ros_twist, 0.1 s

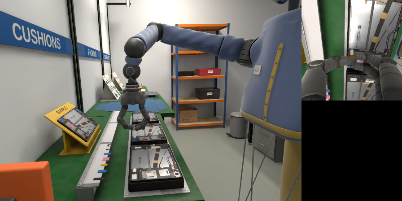R 714 -71 875, 0 0 -100, -100 0 0, 5, tips 0 -14 158, 15 13 160, -15 13 160. Base. Camera 692 769 1163, -7 -98 -18, -100 7 -3

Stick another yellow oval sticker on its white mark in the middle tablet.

twist: {linear: {x: -0.001, y: -0.010, z: -0.062}, angular: {x: 0.00, y: 0.00, z: 0.00}}
gripper: {position: 0.003}
thumb: {thumb_x: 0.000, thumb_y: 0.000, thumb_z: 0.000}
index: {index_x: 0.000, index_y: 0.000, index_z: 0.000}
middle: {middle_x: 0.000, middle_y: 0.000, middle_z: 0.000}
cmd_vel: {linear: {x: 0.000, y: 0.000}, angular: {z: 0.00}}
